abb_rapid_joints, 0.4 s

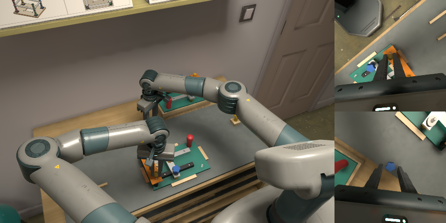R joints 88 0 -96 48 -88 84 -160, 750 23 68, 0 0 -100, -47 88 0, 47. L joints 96 34 -100 127 -90 82 -116, 461 117 113, 0 0 -100, 48 87 0, 16. Torso joints 672. Base. Camera -33 321 1014, 62 -30 -72, -41 -91 3
T_ROB_R: MoveAbsJ [87.6,-0.3,-96.3,47.8,-87.7,83.7,-160.0], vmax, fine, tool0;
T_ROB_R: g_MoveTo 46.6;
T_ROB_L: MoveAbsJ [96.1,33.6,-99.7,127.4,-89.9,82.1,-115.6], vmax, fine, tool0;
T_ROB_L: g_MoveTo 16.1;
Set_torso [672.0];
Set_base [0.0,0.0,0.0];

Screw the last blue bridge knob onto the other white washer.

T_ROB_R: MoveAbsJ [87.4,-0.4,-96.4,47.7,-87.8,83.5,-160.1], vmax, fine, tool0;
T_ROB_L: MoveAbsJ [93.9,33.6,-102.0,127.6,-93.4,80.4,-115.0], vmax, fine, tool0;
T_ROB_L: g_MoveTo 0.2;
Set_torso [674.8];
Set_base [0.1,0.0,0.0];
